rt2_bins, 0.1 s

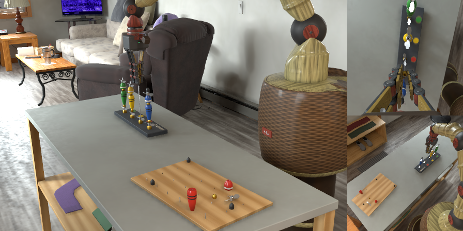R 595 -342 210, -1 0 -100, -97 -24 1, 10. Base. Camera 1149 1339 628, -37 -88 -31, -92 39 -3

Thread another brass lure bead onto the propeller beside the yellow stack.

0 128 128 126 128 128 128 255 128 128 128
